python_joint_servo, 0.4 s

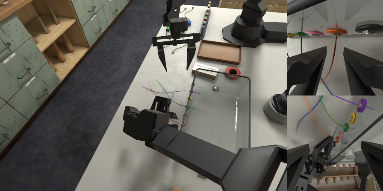R joints 42 24 81 42 61 -76, 372 -25 151, -16 65 -75, -98 -21 3, 66. L joints 31 31 90 44 74 -2, 361 126 50, -46 -50 -73, 10 79 -61, 21. Camera 361 410 561, 19 -58 -79, -98 -21 -8
right.servo_j([0.737, 0.415, 1.410, 0.740, 1.056, -1.327])
right.gripper.move(0.066)
left.servo_j([0.549, 0.542, 1.573, 0.769, 1.300, -0.043])
left.gripper.move(0.021)

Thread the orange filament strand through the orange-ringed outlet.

left.servo_j([0.542, 0.601, 1.491, 0.763, 1.353, -0.028])
